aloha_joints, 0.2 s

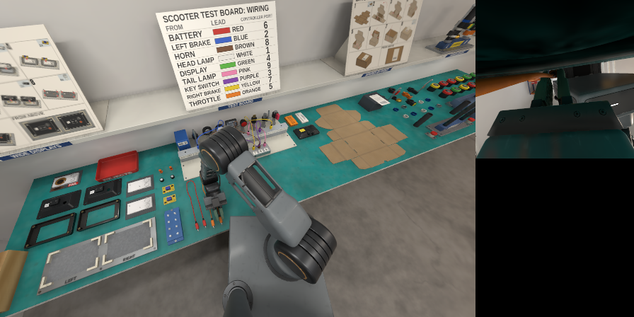R joints -45 58 105 23 71 8, 209 248 823, -78 -26 -57, 31 -95 0, 12. Torso joints 543. Base. Head 0 55. Camera 12 166 1559, 57 0 -82, 0 -100 0
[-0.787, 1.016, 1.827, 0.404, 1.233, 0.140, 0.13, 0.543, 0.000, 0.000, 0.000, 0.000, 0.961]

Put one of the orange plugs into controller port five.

[-0.779, 0.954, 1.871, 0.395, 1.223, 0.138, 0.00, 0.543, 0.000, 0.000, 0.000, -0.002, 0.959]
